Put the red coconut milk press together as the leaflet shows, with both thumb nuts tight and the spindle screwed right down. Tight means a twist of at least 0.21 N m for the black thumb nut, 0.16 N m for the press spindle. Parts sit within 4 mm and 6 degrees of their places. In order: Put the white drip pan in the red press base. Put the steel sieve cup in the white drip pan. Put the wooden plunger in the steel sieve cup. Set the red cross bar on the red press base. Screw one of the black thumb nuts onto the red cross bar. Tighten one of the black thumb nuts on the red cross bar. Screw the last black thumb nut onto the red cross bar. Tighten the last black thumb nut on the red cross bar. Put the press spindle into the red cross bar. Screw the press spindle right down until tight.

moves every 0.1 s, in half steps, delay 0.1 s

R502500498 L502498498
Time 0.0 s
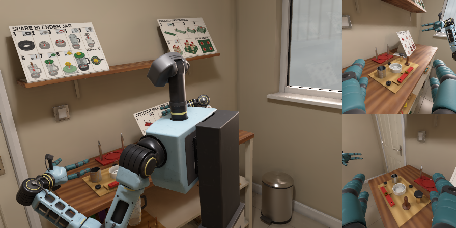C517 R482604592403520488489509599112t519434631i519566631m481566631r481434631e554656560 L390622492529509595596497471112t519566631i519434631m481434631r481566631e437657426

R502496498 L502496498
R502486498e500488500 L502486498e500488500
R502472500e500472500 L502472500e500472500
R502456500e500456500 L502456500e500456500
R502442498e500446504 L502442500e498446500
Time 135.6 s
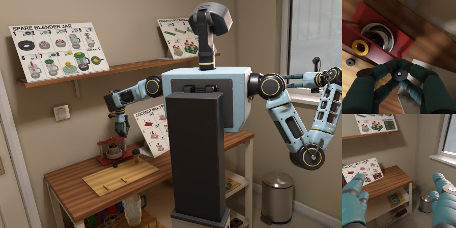C517 R634564540476520595597509522112t519434631i519566631m481566631r481434631e612616464 L412647644500600500542500591000t519506630i519492631m481494631r481509630e424577570

L502496498500570500500
L502496498502570500500
L502496496502570500500
L502496496502572500500
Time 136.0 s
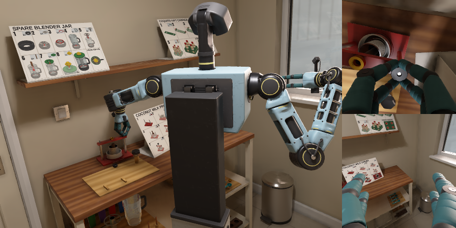C517 R634564540476520595597509522112t519434631i519566631m481566631r481434631e612616464 L412647644500600500574500568000t519506630i519492631m481493631r481509630e424576570

L502496496500572500500i500509496m500510496r500492497
L502496496500572500500r500492496
L502496498500570500500t500494497m500510495r500491496
L502496496500570500500i500510495
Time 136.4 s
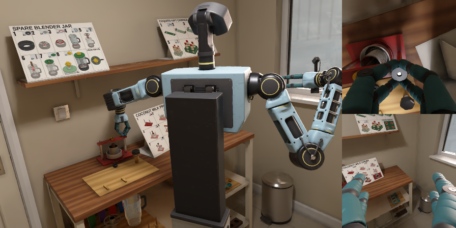C517 R634564540476520595597509522112t519434631i519566631m481566631r481434631e612616464 L411647644500600500594500534000t519506630i519492631m481493631r481509630e423575570

L502496496500570500500m500511495
L502496496500570500500i500511495m500511495r500490496
L502496496500570500500t499494497m500511494r500490495
L502496496500568500500i500512494
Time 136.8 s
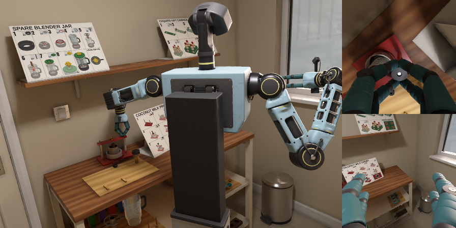C517 R634564540476520595597509522112t519434631i519566631m481566631r481434631e612616464 L411647644500600500600500495000t520505630i519492631m481494630r481509630e423574570

L502496496500550500500
hold
hold
hold
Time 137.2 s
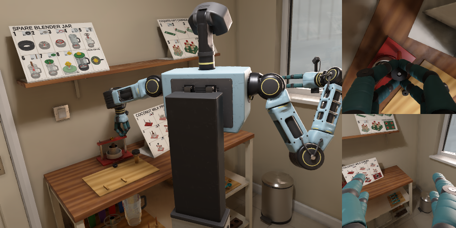C517 R634564540476520595597509522112t519434631i519566631m481566631r481434631e612616464 L411647644500600500594500465000t519505630i519493630m481495630r481508630e423573570

hold
hold
L502496496500498500500t499495497i500510495m500509495r500491496
L502496496500496500500t499502499i500502498m500501498r500498498
L502496496500494500500t499509501i500493500m500491501r500506501
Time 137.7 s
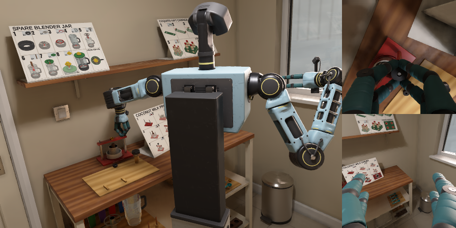C517 R634564540476520595597509522112t519434631i519566631m481566631r481434631e612616464 L411647644500600500594500465000t519506630i519493630m481494630r481508630e423573570

L502496496500492500500t499511501i500490501m500489501r500509501
L502494496500492500500t499512501i500489501m500488501r500509501
L502496496500486500500t500509501i500493501m500490501e502508498
L502496498500448500500t500503500i500497500m500496500r500502500
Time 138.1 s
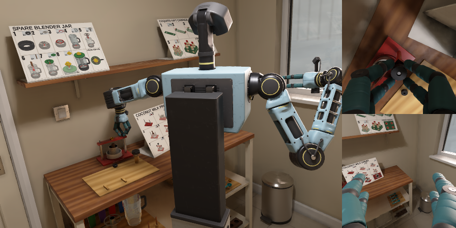C517 R634564540476520595597509522112t519434631i519566631m481566631r481434631e612616464 L412647644500600500595500469018t518517631i519483631m481484631r481516631e423573570

L500496498500402500500t500499500m500499500
L500494498500368500500t500498500i500501500m500502500
L500496498500352502500e502508496
L502498498500346502500
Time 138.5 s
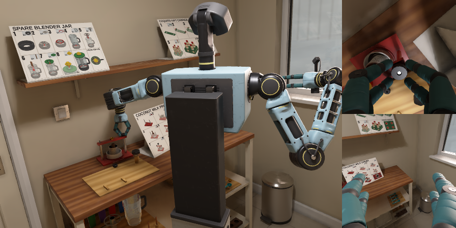C517 R634564540476520595597509522112t519434631i519566631m481566631r481434631e612616464 L412646644500600500598500520019t518518631i519482631m481482631r481518631e423574570

L502498498500344502500
L502498498500344500500
L500498498500344500500e504512500
L500498498500344500500
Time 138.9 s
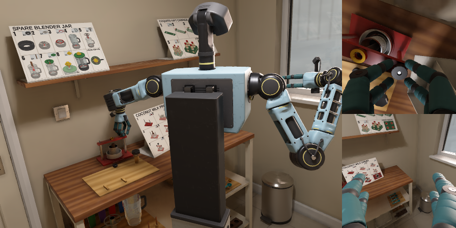C517 R634564540476520595597509522112t519434631i519566631m481566631r481434631e612616464 L412646644500600500549500587019t518518631i519483631m481483631r481518631e424576570

L502498498500344500500
L502498496500344500500e506520494
L502498496500344502500
L500500498500344502500
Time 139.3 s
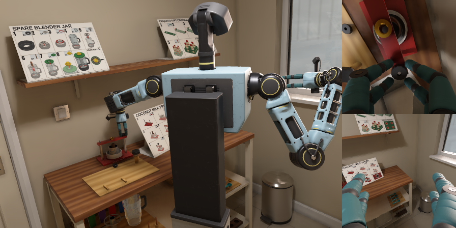C517 R634564540476520595597509522112t519434631i519566631m481566631r481434631e612616464 L412646644500600500455500589018t518518631i519483631m481483631r481518631e424579569

L500502498500352500500
L502502498500392500500
L502500498500438500500
hold
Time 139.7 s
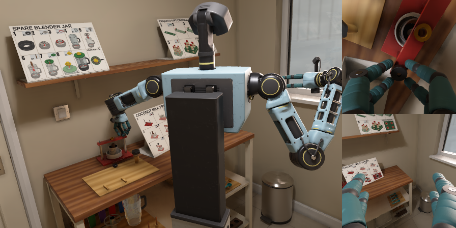C517 R634564540476520595597509522112t519434631i519566631m481566631r481434631e612616464 L412647644500600500411500545018t518518631i519483631m481483631r481518631e425581569

hold
hold
hold
L500498496500502500500t500496500i500505500m500505500r500496500
L500498496500504500500
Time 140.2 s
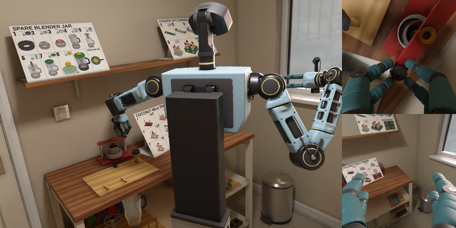C517 R634564540476520595597509522112t519434631i519566631m481566631r481434631e612616464 L412647644500600500408500539018t518517631i519483631m481483631r481518631e425581569

L500498496500506500500t500496500i500505500m500505500r500496500
L500498498500510500500t500496500i500505500m500505500r500496500
L502498498500526500500t500496500i500505500m500501500r500496500
L500498498500546500500t500496500i500505500r500496500
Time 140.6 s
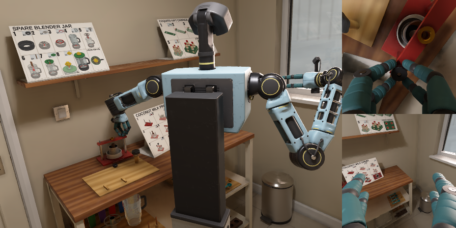C517 R634564540476520595597509522112t519434631i519566631m481566631r481434631e612616464 L412647644500600500410500543007t518512631i519489631m481487632r481513631e425581569

L500498498500560500500t500495500i500505500r500496500
L500498498500568500500t500499500i500502499m500503499r500498499
L502498498502570500500t500498499i500507497m500509497r500493497
L502498498500570500500t500496497i500512494m500514494r500487494
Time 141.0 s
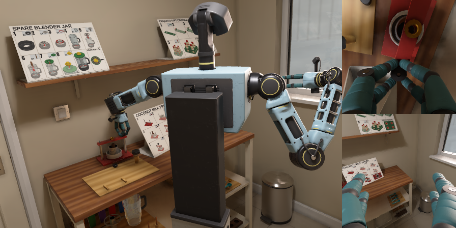C517 R634564540476520595597509522112t519434631i519566631m481566631r481434631e612616464 L411647644500600500428500569001t519509631i519491631m481488631r481512631e425580570

L502498496500570500500t500496498i500508496m500509496r500490496e500500498
L500498496500570500500t500496498i500509496m500508496r500491496
L500496498500570500500i500508497m500506498r500493498
L500496498500570500500m500506498
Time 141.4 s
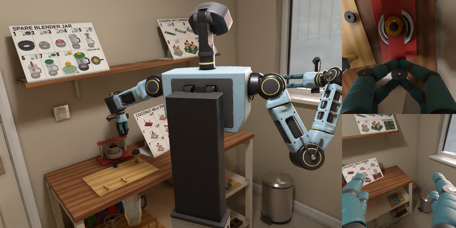C517 R634564540476520595597509522112t519434631i519566631m481566631r481434631e612616464 L412647644500600500460500592000t519507630i519494630m481493629r481509630e425579570

L500496498502570500500
L500496498502570500500
L500496498502570500500t499496499i500510496m500508497r500490496
L500496498500570500500i500511495m500509496r500489495
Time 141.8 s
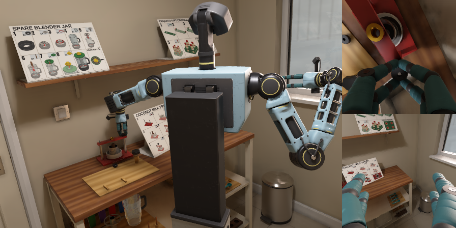C517 R634564540476520595597509522112t519434631i519566631m481566631r481434631e612616464 L412647644500600500498500600000t519506629i519494631m481495630r481509631e424578570

L500496498500570500500t499496498i500512494r500488494
L500496498500566500500
L500496498500548500500
hold
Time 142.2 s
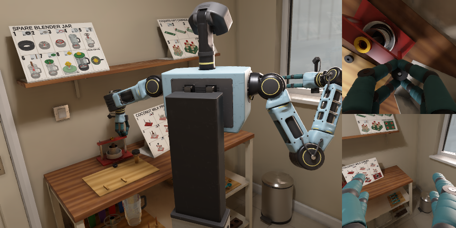C517 R634564540476520595597509522112t519434631i519566631m481566631r481434631e612616464 L412647644500600500534500594000t519504628i519493631m481497629r481509631e424577570

L502498498500498500500
hold
hold
hold
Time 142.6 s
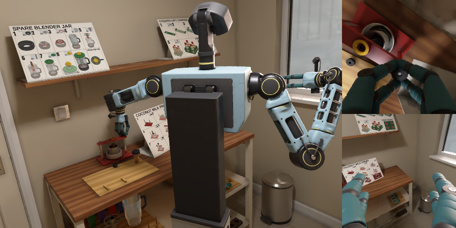C517 R634564540476520595597509522112t519434631i519566631m481566631r481434631e612616464 L412647644500600500537501593000t519504628i519494630m481497629r481509630e424576570

hold
L500498498500512500500
L500498498500522500500
L500498498500530500500
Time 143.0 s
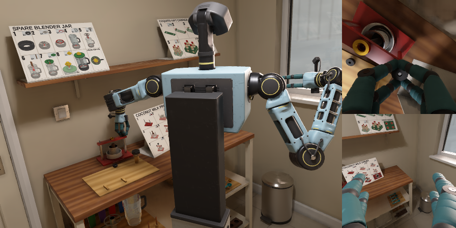C517 R634564540476520595597509522112t519434631i519566631m481566631r481434631e612616465 L412647644500600499538501592000t519503628i519494630m481497629r481509630e424576570

L502498498500532500500
L502498498500526500500
hold
hold
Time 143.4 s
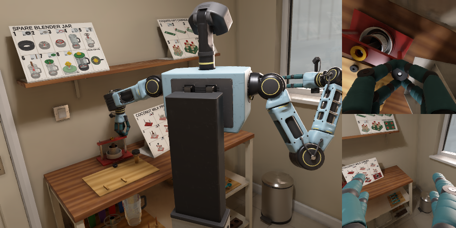C517 R634564540476520595597509522112t519434631i519566631m481566631r481434631e612616465 L411647644500600499552501586000t520502627i519493631m481498629r481510631e424576570

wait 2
Lr500487495
Lt499504502i500507497m500500499r500493497
Lt499512503i500496499m500490501r500502499
Lt499518503i500488500m500483502r500509500
Lt499519504i500487501m500481503r500509501
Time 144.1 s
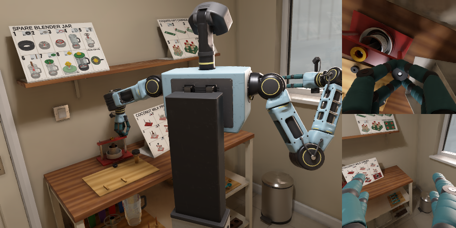C517 R634564540476520595597509522112t519434631i519566631m481566631r481434631e612616465 L411647644500600499553501585000t520502627i519491630m481497628r481512630e424576570

Lt499522505i500489501m500479504r500509501
Lt499518503i500495500m500485502r500505500
L502498498t499504501m500496501r500502500
Lt500497500m500501500
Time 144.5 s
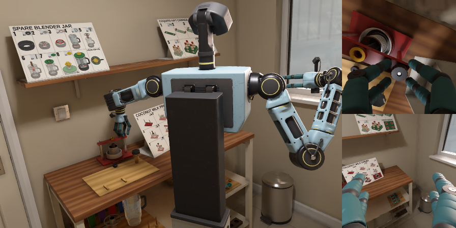C517 R634564540476520595597509522112t519434631i519566631m481566631r481434631e611616464 L412647644500600499554501584029t519525631i519480631m481477631r481520631e424576570

Lm500504500
hold
hold
hold
hold
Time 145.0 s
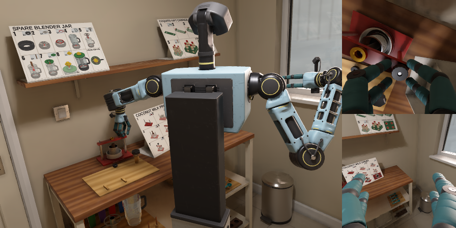C517 R634564540476520595597509522112t519434631i519566631m481566631r481434631e612616464 L412647644500600499554501584025t519521631i519480631m481480631r481521631e424576570

hold
hold
hold
L500496498
L500496496
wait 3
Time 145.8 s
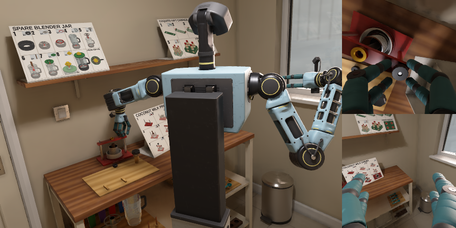C517 R634564540476520595597509522112t519434631i519566631m481566631r481434631e612616464 L411647644500600499554501584025t519521631i519480631m481480631r481521631e423576570

hold
L500472494
L499450486502496500500e482480479
L497454460500476500500e478498450
L493476432500454500500
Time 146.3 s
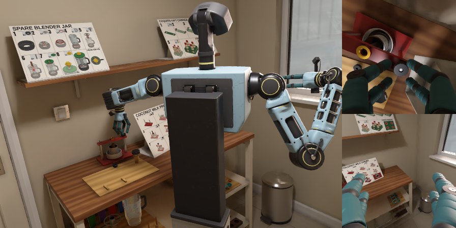C517 R634564541476520595597509522112t519434631i519566631m481566631r481434631e612616464 L411643643500600500553500585025t519521631i519480631m481480631r481521631e422574569

L488498417500432500500
L484512417500422500500
L484520423500418500500
L489524431498416500500
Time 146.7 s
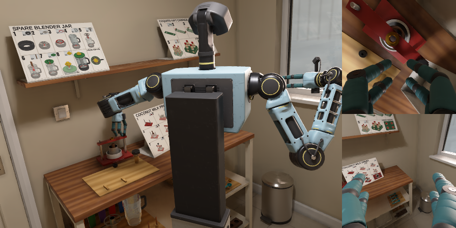C517 R634564540476520595597509522112t519434631i519566631m481566631r481434631e612616464 L409642631500600501520499598025t519521631i519480631m481480631r481521631e419579557

L491526434498416500500
L493526438498418500500
L493526438500418500500
L491528440500418500500
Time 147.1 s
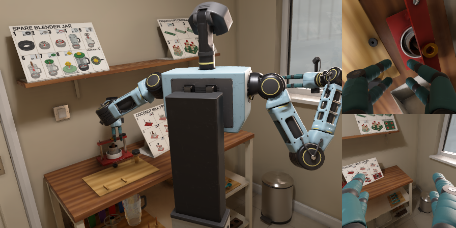C517 R634564540476520595597509522112t519434631i519566631m481566631r481434631e612616464 L408646621500600500474500597025t519521631i519480631m481480631r481521631e420586547

L491528440500418500500
L491530438498418500500
L491532434498418500500
L491534433500420500500
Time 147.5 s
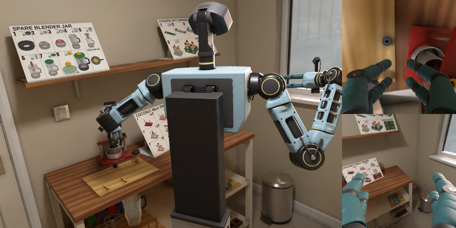C517 R634564540476520595597509522112t519434631i519566631m481566631r481434631e612616464 L406651612500600500434500575025t519521631i519480631m481480631r481521631e422591538

L491534431500426500500e532536443
L491532434500436500500
L494524452500458500500
L498514472498478500500
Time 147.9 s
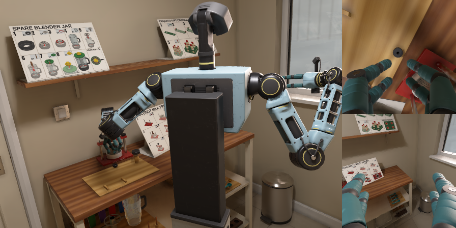C517 R634564540476520595597509522112t519434631i519566631m481566631r481434631e612616464 L404656601500600501410500543025t519521631i519480631m481480631r481521631e426596529

hold
hold
hold
hold
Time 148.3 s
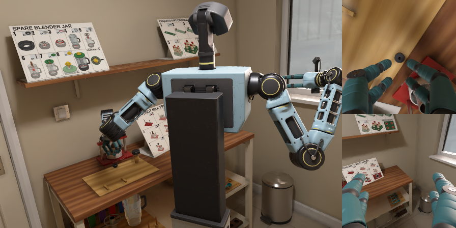C517 R634564540476520595597509522112t519434631i519566631m481566631r481434631e612616464 L404658599500600500407500538025t519521631i519480631m481480631r481521631e428597526

hold
L502498500
hold
L502500502
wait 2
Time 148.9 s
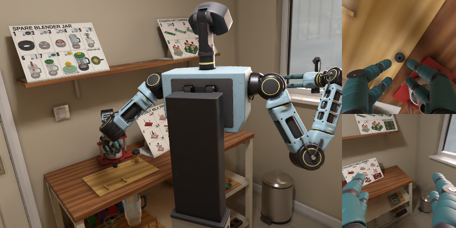C517 R634564540476520595597509522112t519434631i519566631m481566631r481434631e612616465 L404658599500600500407500538025t519521631i519480631m481480631r481521631e428597527

hold
L498520500t500499500m500501500r500499500
L496542500t500495499i500505499m500506498r500494499
L496566500t500497500i500503501m500502500r500497500
L498576500t500496499i500505499m500506499r500495499
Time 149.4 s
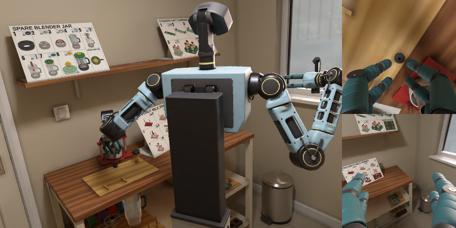C517 R634564540476520595597509522112t519434631i519566631m481566631r481434631e612616465 L404660599500600500407500538023t519519631i519480631m481481631r481519631e428598527

L498574500t499500500i500500501m500499500r500500501
L500566498t500501500m500499500r500501500
L500552498
L502540498r500501500
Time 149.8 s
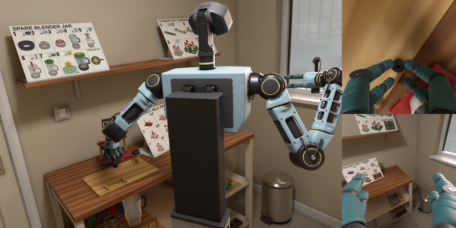C517 R634564540476520595597509522112t519434631i519566631m481566631r481434631e612616464 L403672599500600499407500538018t518517631i519483631m481484631r481517631e429600530

L502524500
hold
L500504500
hold
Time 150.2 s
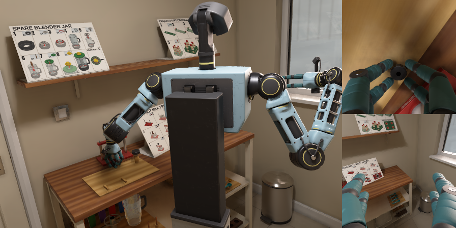C517 R634564540476520595597509522112t519434631i519566631m481566631r481434631e612616464 L403677599500600500407500538019t519518631i519482631m481483631r481518631e430602531

hold
hold
Lt500495500i500506499m500504500r500495500
hold
Lt500495500i500506500r500495500
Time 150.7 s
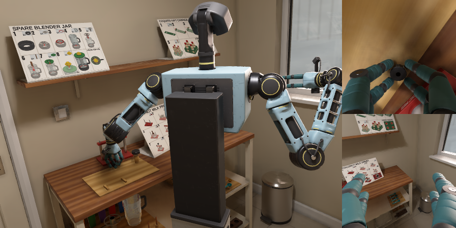C517 R634564540476520595597509522112t519434631i519566631m481566631r481434631e611616464 L403678599500600500407500538015t519516631i519484631m481484631r481516631e430602531

Lt500495500i500505500m500504500r500495500
Lt500495500i500504500m500504500r500495500
Lt500495500i500505500m500504500r500495500
Lt500499500i500501500m500499500r500499500
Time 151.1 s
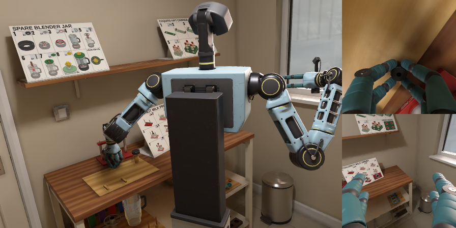C517 R634564540476520595597509522112t519434631i519566631m481566631r481434631e612616465 L403678599500600500407500538005t519510631i519489631m481488631r481511631e430602531

Lt500497498i500506497m500505498r500495497
Lt500494497i500510495m500510496r500490495
Lt500492496i500513494m500514494r500487494
Lm500512495
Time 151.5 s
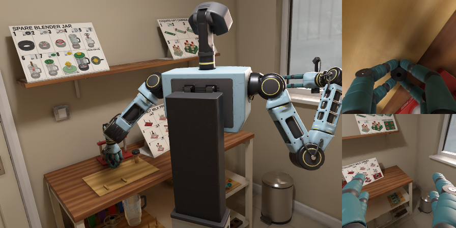C517 R634564540476520595597509522112t519434631i519566631m481566631r481434631e611616464 L403678599500600500407500538000t519508630i519492630m481490630r481509630e430602531

Lt500497499i500506498m500506498r500494498
hold
hold
L498472500502496500500
L494446502502490500500t499496499
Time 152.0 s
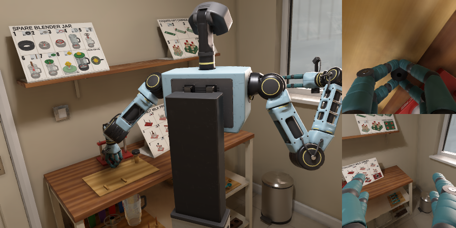C517 R634564540476520595597509522112t519434631i519566631m481566631r481434631e612616465 L403678599500600500407500538000t519507630i519493630m481493630r481507630e430602531

L483424509500466500500r500493497
L471418516500440500500t499495498i500508496m500507497r500492496
L463422521500418500500t500494498i500510496m500508497r500490496e498502526
L462430525500406500500t500493497i500511495m500510496r500489495
